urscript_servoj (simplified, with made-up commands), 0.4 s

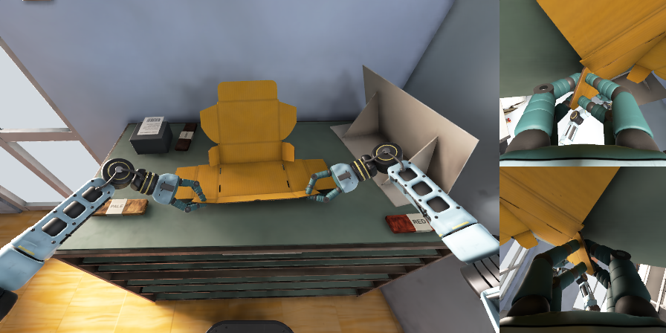R joints 33 46 -34 81 -72 83 -23, 482 -185 857, -8 81 -58, -84 -37 -40, 0, tips 18 -10 132, 19 5 130, -19 12 132, -19 0 127. L joints 22 51 -32 98 -76 68 -9, 458 145 855, 5 -81 -58, 89 -23 39, 0, tips 18 10 132, 19 -6 130, -19 -13 132, -19 -1 126. Torso joints 665. Base. Head 0 48. Camera 132 0 1363, 67 0 -74, 0 -100 0
right: servoj([0.5755, 0.8051, -0.5931, 1.4073, -1.2603, 1.4444, -0.3980])
right: rq_move(255)
right: set_thumb([0.018, -0.010, 0.132])
right: set_index([0.019, 0.005, 0.130])
right: set_middle([-0.019, 0.012, 0.132])
right: set_ring([-0.019, 0.000, 0.127])
left: servoj([0.3874, 0.8823, -0.5506, 1.7166, -1.3265, 1.1782, -0.1601])
left: rq_move(255)
left: set_thumb([0.018, 0.010, 0.132])
left: set_index([0.019, -0.006, 0.130])
left: set_middle([-0.019, -0.013, 0.132])
left: set_ring([-0.019, -0.001, 0.126])
set_torso([0.665])
set_base([0.000, 0.000, 0.0000])
set_head([-0.0007, 0.8366])

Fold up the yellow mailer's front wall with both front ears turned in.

right: servoj([0.5874, 0.8231, -0.6276, 1.3965, -1.2282, 1.4120, 0.0714])
right: set_thumb([0.019, 0.009, 0.122])
right: set_index([0.018, -0.012, 0.120])
right: set_middle([-0.019, -0.018, 0.116])
right: set_ring([-0.020, 0.004, 0.126])
left: servoj([0.3948, 0.9060, -0.5794, 1.7140, -1.3030, 1.1358, 0.3135])
left: set_thumb([0.019, -0.010, 0.121])
left: set_index([0.019, 0.011, 0.120])
left: set_middle([-0.019, 0.017, 0.116])
left: set_ring([-0.020, -0.004, 0.126])
set_base([0.000, 0.000, 0.0003])
